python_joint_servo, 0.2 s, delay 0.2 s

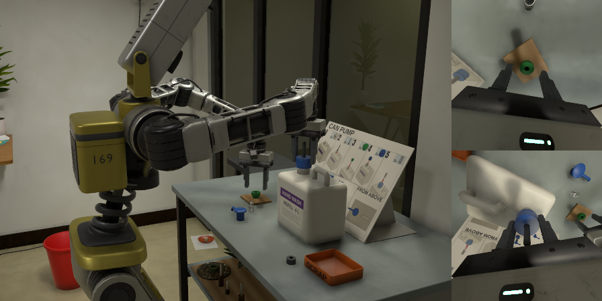R joints 98 -1 -91 53 -83 94 -163, 529 24 214, 0 0 -100, -60 80 0, 46. L joints 96 46 -118 86 -84 67 -97, 493 276 58, 0 0 -100, -71 70 0, 56. Torso joints 389. Base. Camera -209 -1184 612, 36 90 -26, 93 -38 -1
right.servo_j([1.707, -0.014, -1.593, 0.931, -1.449, 1.632, -2.842])
right.gripper.move(0.046)
left.servo_j([1.680, 0.798, -2.062, 1.498, -1.458, 1.164, -1.693])
left.gripper.move(0.056)
torso.move(0.389)
base.move(0.000, 0.000, 0.000)

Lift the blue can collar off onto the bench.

right.servo_j([1.736, -0.022, -1.579, 0.909, -1.434, 1.663, -2.849])
right.gripper.move(0.036)
